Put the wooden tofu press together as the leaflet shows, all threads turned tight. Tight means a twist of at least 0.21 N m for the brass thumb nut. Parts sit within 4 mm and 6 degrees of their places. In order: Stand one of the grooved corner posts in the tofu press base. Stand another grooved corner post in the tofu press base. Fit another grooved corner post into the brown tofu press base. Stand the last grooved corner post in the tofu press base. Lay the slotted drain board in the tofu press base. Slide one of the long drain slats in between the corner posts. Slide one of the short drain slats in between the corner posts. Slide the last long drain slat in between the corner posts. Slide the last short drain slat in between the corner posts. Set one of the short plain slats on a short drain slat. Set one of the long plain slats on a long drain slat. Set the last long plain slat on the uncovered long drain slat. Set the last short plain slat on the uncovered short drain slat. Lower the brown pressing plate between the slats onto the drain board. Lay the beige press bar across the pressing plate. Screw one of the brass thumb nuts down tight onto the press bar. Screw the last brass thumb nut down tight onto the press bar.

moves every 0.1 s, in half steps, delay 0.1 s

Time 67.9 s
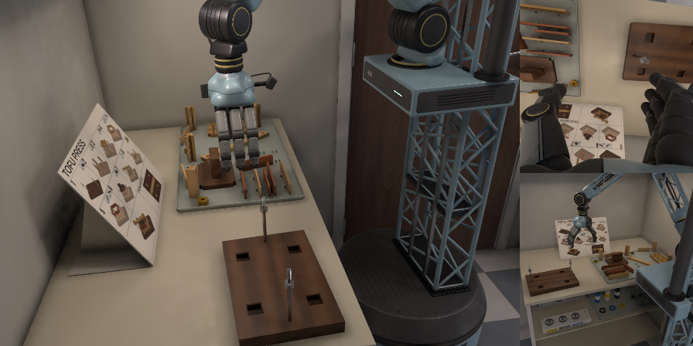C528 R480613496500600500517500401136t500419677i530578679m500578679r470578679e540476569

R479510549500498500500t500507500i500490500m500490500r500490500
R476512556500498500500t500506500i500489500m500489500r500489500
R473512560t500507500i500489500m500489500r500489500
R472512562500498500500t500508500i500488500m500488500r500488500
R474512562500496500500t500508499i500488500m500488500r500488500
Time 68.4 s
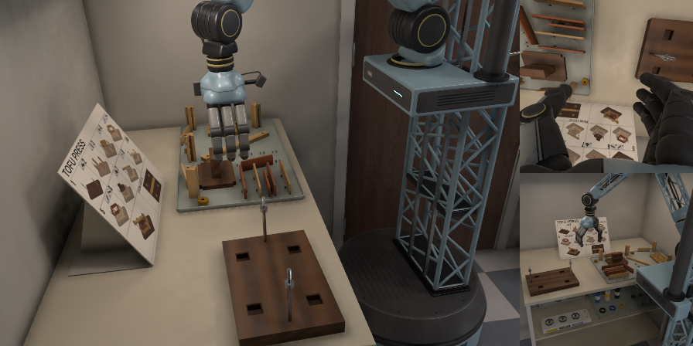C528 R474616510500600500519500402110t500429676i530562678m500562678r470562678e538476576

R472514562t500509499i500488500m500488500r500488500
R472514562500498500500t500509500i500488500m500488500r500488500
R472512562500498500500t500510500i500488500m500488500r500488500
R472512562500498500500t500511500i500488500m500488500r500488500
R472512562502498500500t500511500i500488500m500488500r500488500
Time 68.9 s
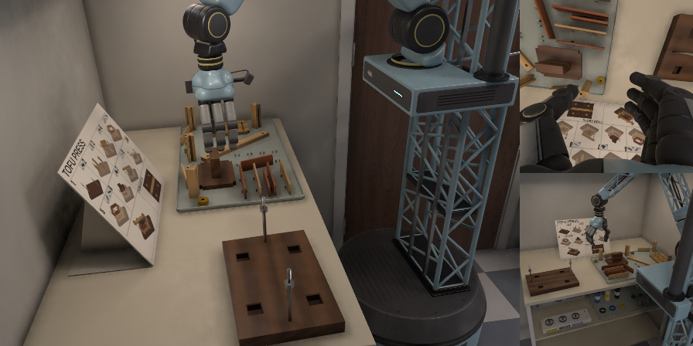C528 R466619527500600500522500402080t500441676i530544678m500544678r470544678e535477585

R472514562502496500500t500510500i500488500m500488500r500488500
R474514562t500510500i500495500m500495500r500495500
R474512564500498500500t500511500i500495500m500495500r500495500
R472512562t500512500i500497500m500497500r500497500
R473512560500498502500t500512500
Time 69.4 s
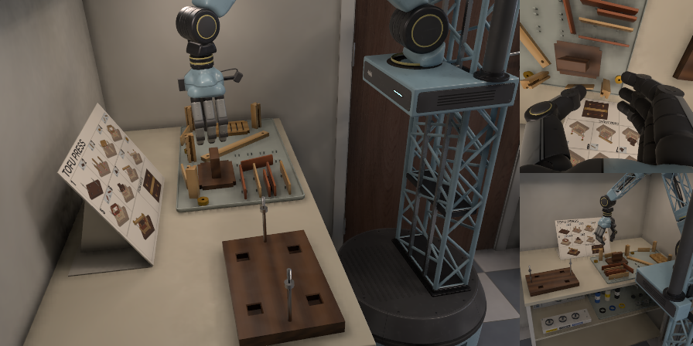C528 R459623543501600500524500403054t500455676i530532678m500532678r470532678e532478593

R472514562t500504500i500499500m500499500r500499500
R474514562500496500500t500507498i500495499m500495499r500495499
R472514562t500502500i500499500m500499500r500499500
R472514562500498500500t500505500
R472512562t500502500i500499500m500499500r500499500
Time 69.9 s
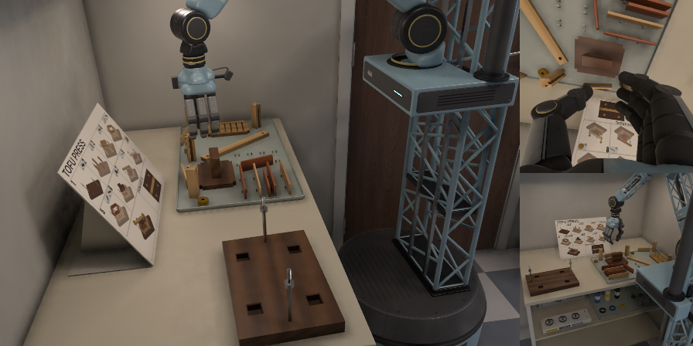C528 R452627559500600500527500404040t500465675i530528678m500528678r470528678e528481601

R472512562500498500500t500510498i500495499m500495499r500495499
R472514562500496500500t500501500i500501500m500501500r500501500
R473514560t500501500
R472514562502498502500t500498501
R472516562
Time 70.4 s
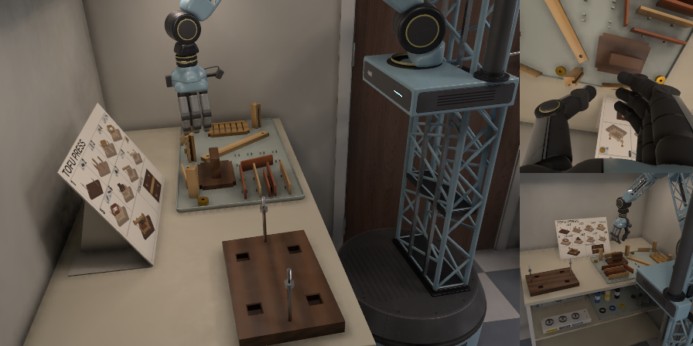C528 R445630576500600500529499404036t500469675i530528678m500528678r470528678e525485610

R475516560500498500500
R476516554500498500500
R480516547500498500500
R484518535
R488518526500498500500
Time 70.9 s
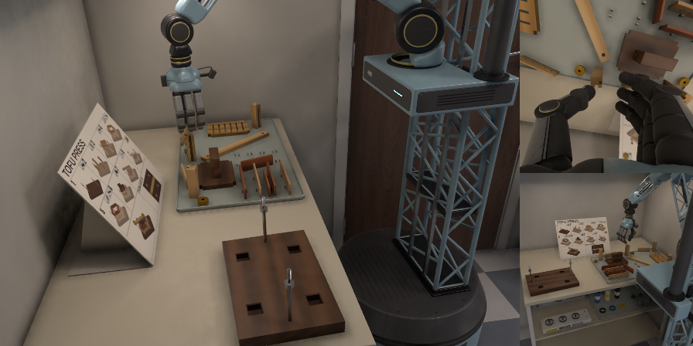C528 R438635590501600500530500405038t500468676i530529678m500529678r470529678e521490617

R492518517
R496512507
R500506502
hold
hold
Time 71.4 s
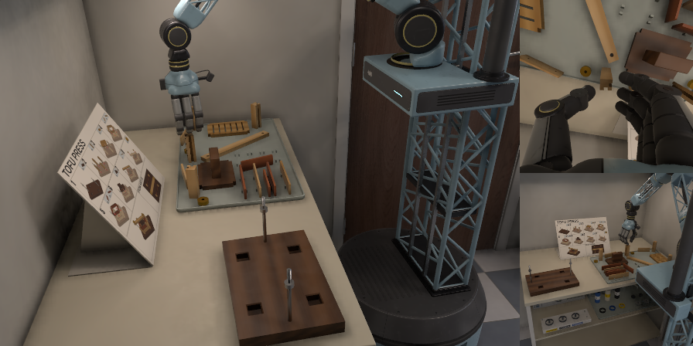C528 R437638593501600500531500405038t500468676i530529678m500529678r470529678e520492618

R500500500
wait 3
R502510500
R502522500
R502536500
R500544500
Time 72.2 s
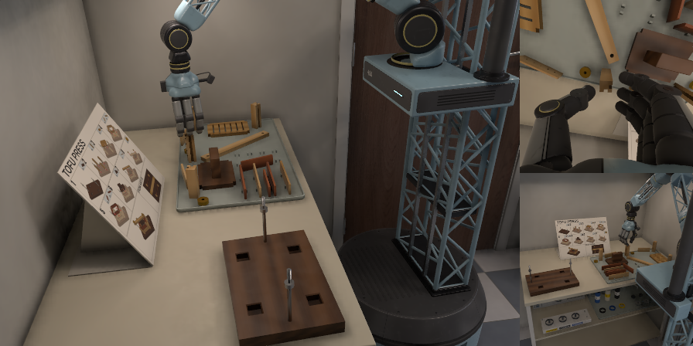C528 R437641593501600500531500405038t500468676i530529678m500529678r470529678e518494618

R500540500
R500528500
R502512500
R500502500500500502500
hold
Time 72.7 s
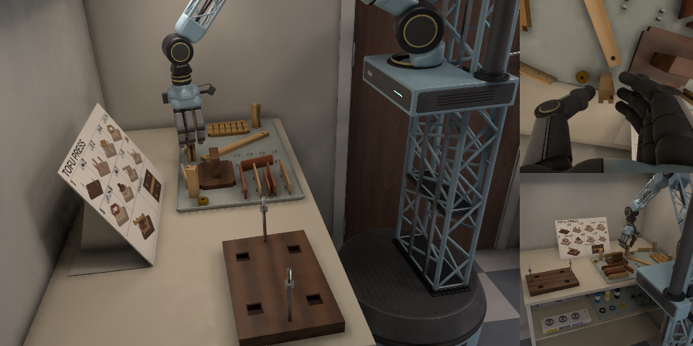C528 R437649593501600500531500405038t500468676i530529678m500529678r470529678e515497618

hold
R500502500t500501500i500499500m500499500r500499500
Rt500505500i500496500m500496500r500496500
Rt500508500i500492500m500492500r500492500
Rt500501500i500501500m500501500r500501500
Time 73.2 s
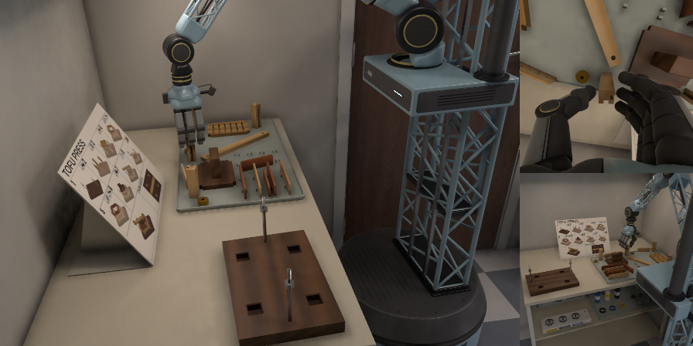C528 R437649593500600500531500405031t500472676i530526678m500526678r470526678e515498618

Rt500503499i500499500m500499500r500499500
Rt500501500i500499500m500499500r500499500
Rt500504500i500496500m500496500r500496500
Ri500496500m500496500r500496500
Rt500504500i500496500m500496500r500496500
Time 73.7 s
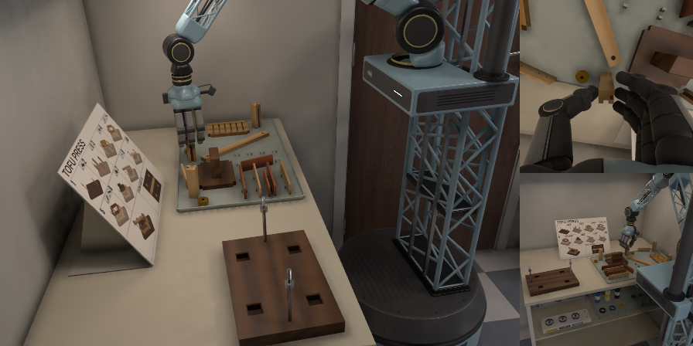C528 R437649593500600500531500405025t500475675i530523678m500523678r470523678e515498618

Rt500500501i500501500m500501500r500501500
Rt500502499i500499500m500499500r500499500
hold
Rt500504499i500498500m500497500r500498500
R500490500m500497499
R501480496
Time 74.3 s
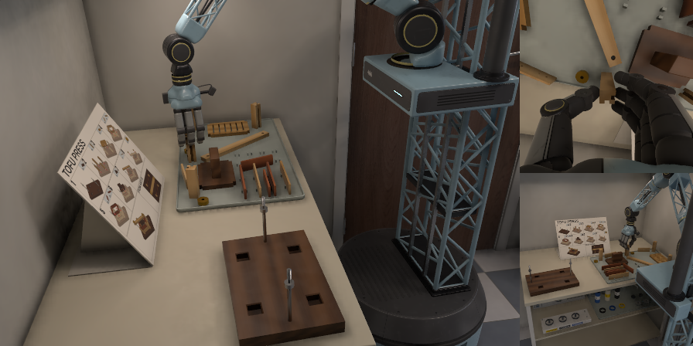C528 R437649593500600500531500405023t500477675i530521678m500523678r470521678e515497618

R505468478502498500500m500496499r500499500
R509466457500494500500i500499500
R515470430500490500500
R521476412500488500500t500503499
R526482397500488500500
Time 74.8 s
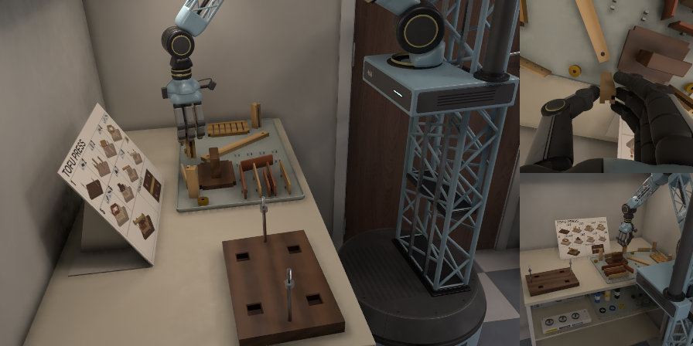C528 R439641582500600500536500407022t500477676i530520678m500523678r470520678e518492611

R531486394500488498500
R536486397500488498500
R540488400500488500500
R547490404500490500500
R555492406500494500500
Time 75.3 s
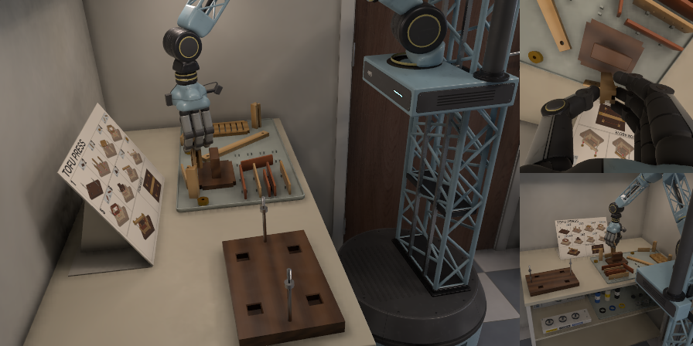C528 R449638555500600500546500411022t500478675i530520678m500523678r470520678e521489597

R562492411498496500500
R570492415
R573494419
R577494420
R580494423
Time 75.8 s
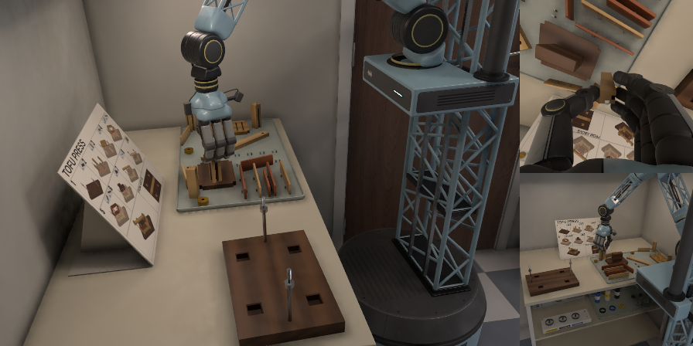C528 R466636532500600500548500412022t500478675i530520678m500523678r470520678e528483584

R579494427500502500500
R577496427500504500500
R580498425500506498500
R578498423500506498500
R578498423500508500500
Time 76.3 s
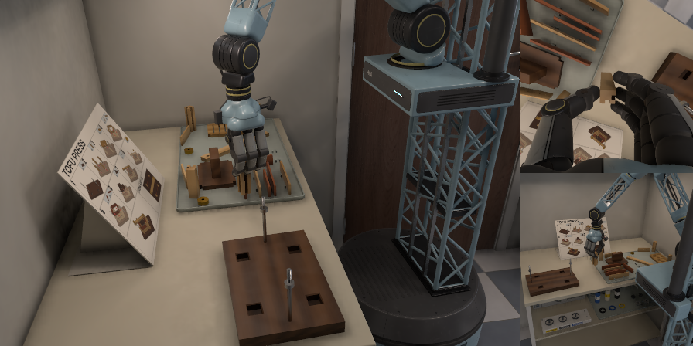C528 R487635512500600500545500411022t500478675i530520678m500523678r470520678e536479571

R573500420498510500500
R567500416498512500500
R560504411500514498500
R553504405500516498500
R542508401498518500500m500495499
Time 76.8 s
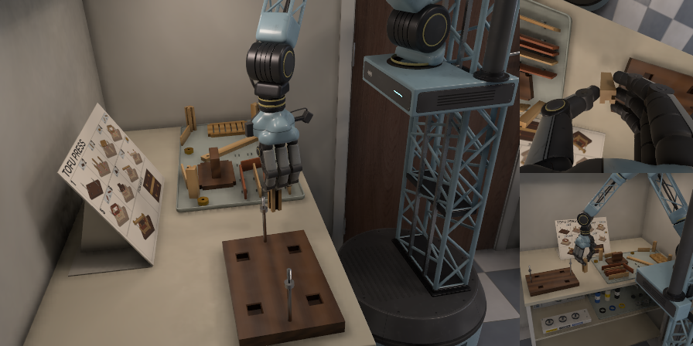C528 R506635489500600500535500406022t500478675i530520678m500523678r470520678e543480555

R532510400498522500500
R523516411500520500500
R516520426500516500500
R508520453498512500500
R503514478
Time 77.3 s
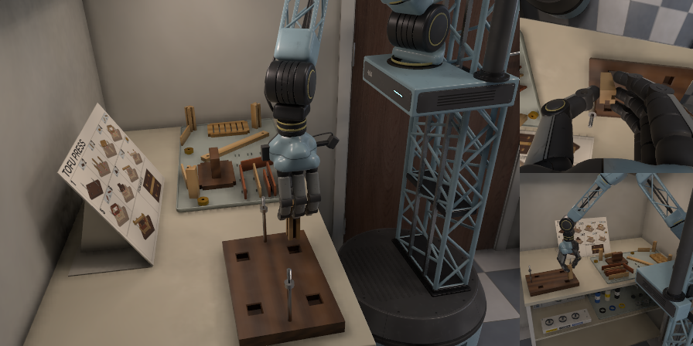C528 R512640466501600501519501402022t500478675i530520678m500523679r470520678e545488539

R501510494
R500504498500500502500
hold
R500500500
hold
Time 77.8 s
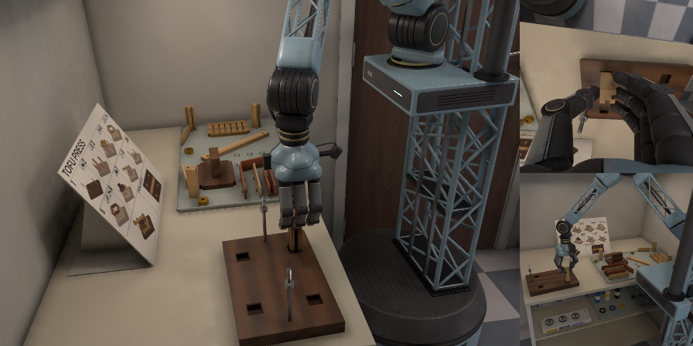C528 R513641464500600500517500401022t500478675i530520678m500523679r470520678e545489538

hold
hold
R499502504496500499500
R497508505492500498500
R497512505492500498500
R497516503
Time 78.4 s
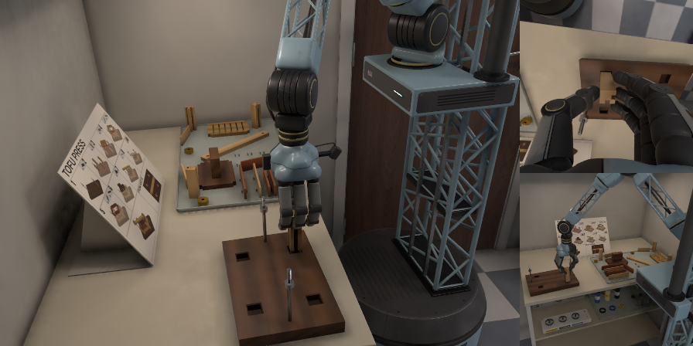C528 R512643465501600497517497402022t500478675i530520678m500523679r470520678e543489540

R500516500498500500500
R500516500
R500516500
R500514500
hold
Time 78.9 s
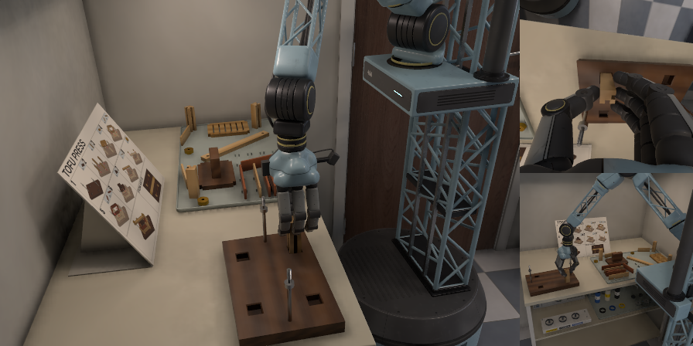C528 R512647465501600495517495402022t500478675i530520678m500523679r470520678e541492538

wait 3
Rt500501500m500497499
R500498500t500499500m500499500
Ri500501500m500501500r500501500
Rt500499500
Rt500499500i500502500m500502500r500502500
Rt500499500i500502500r500502500
Rt500495500i500506500m500505500r500506500
Rt500492500i500508500m500506499r500508500
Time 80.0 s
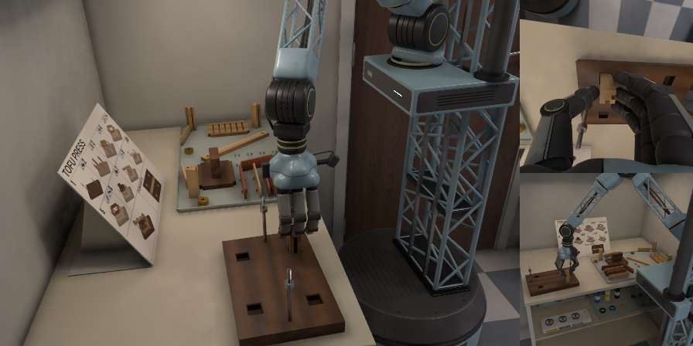C528 R512647464501600495517495402026t500476676i530522678m500525679r470522678e541492538

Ri500508500
Rr500505500
R500498502m500501500
R500488502
R501476504
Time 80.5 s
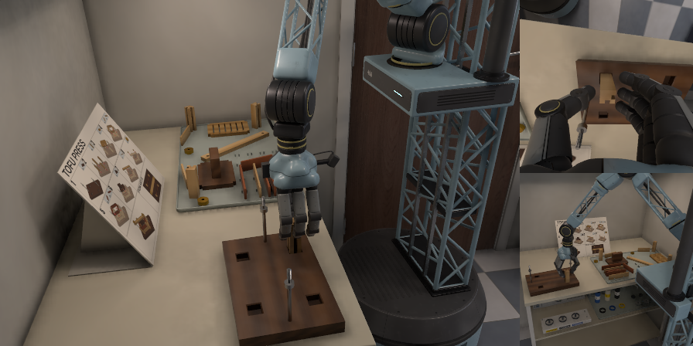C528 R512647465501600495517495402039t500468676i530530678m500530678r470530678e542491539

R501458516500502500500
R496448536500506500500
R492452568500510500500
R488464594500514498500
R487478606502516498500
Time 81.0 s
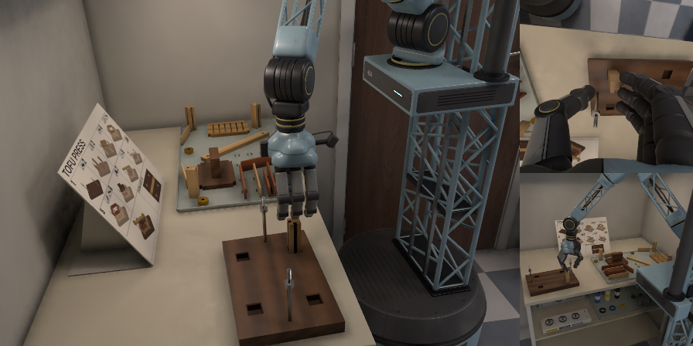C528 R511636475500600495512495401039t500468676i530530678m500530678r470530678e546480550

R487488610502516500500
R488494612502514500500
R488496614502514498500
R488496612502516498500
R489498610502516498500
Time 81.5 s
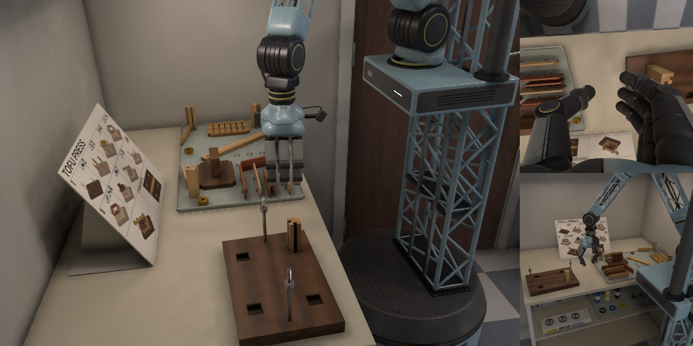C528 R508634505500600496498496400039t500468676i530530678m500530678r470530678e549471566

R488498612502516500500
R488500614502516500500
R488500612502516500500
R489500610502516498500
R488502612502516498500
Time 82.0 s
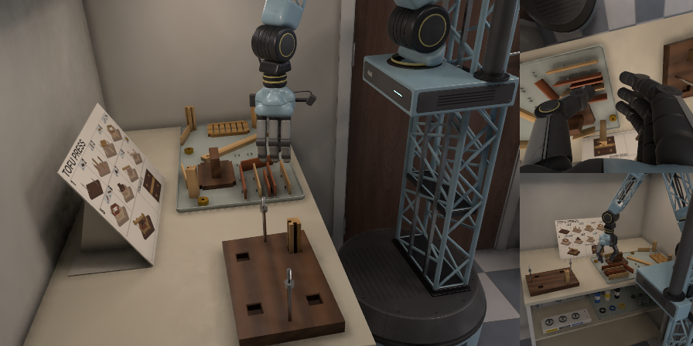C528 R505633534499600497483496402039t500468676i530530678m500530678r470530678e551466580

R488502614502514500500
R488502612502514500500
R489502610502516498500
R486502612502516498500
R488502612502516500500
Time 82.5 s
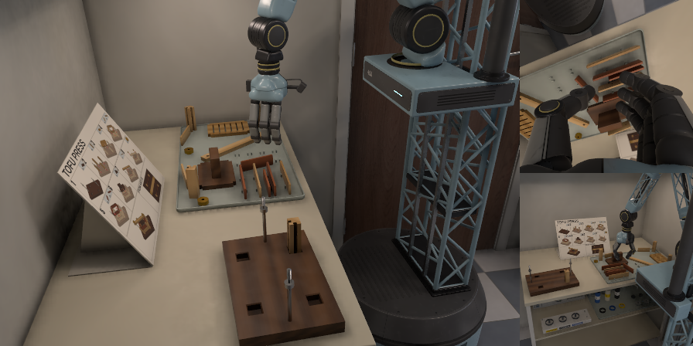C528 R501634564500600498469497405039t500468676i530530678m500530678r470530678e552464595

R488500612502516500500
R486500612502516500500
R486502612502516498500
R488504612502514498500
R488504612502514500500
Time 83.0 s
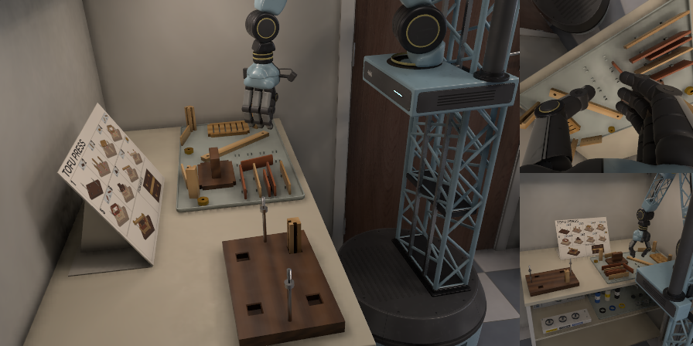C528 R498634594500600498455498411039t500468676i530530678m500530678r470530678e553464609

R486502612502516500500
R486502612502516500500
R486502612502516500500
R488504612502516498500
R486502612502516498500
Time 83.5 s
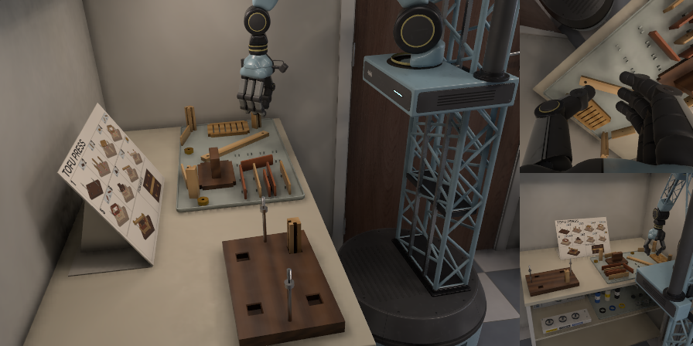C528 R495635624499600499443499418039t500468676i530530678m500530678r470530678e552466623

R487504610502516500500
R487504608502514500500
R489506598502514500500
R490506584502512500500
R494506556502508500500
